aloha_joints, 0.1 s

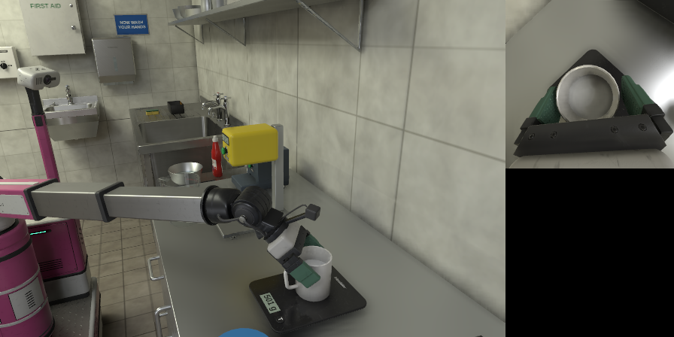R joints -43 99 286 303 10 -53 166, 833 871 89, 43 59 -68, 81 -58 0, 94. Camera 1420 533 561, -89 31 -35, 34 94 -3
[-0.752, 1.728, 0.286, 0.303, 0.177, -0.925, 2.900, 1.00]

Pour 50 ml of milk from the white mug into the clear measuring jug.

[-0.752, 1.725, 0.287, 0.303, 0.178, -0.923, 2.899, 1.00]
